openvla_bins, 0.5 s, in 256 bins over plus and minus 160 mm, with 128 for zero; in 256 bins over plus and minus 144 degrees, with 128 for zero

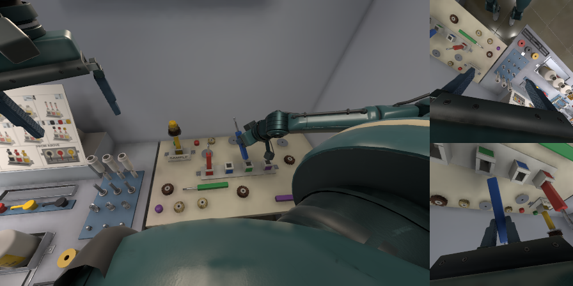R 108 -13 643, -34 19 92, -81 44 -39, 19. L -242 -45 279, 0 68 73, -85 38 -35, 110. Base. Head -31 47. Camera 622, 0 -68 -73

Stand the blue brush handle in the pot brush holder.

102 135 91 147 135 149 1 128 128 128 128 128 128 255 128 128 128 128 128
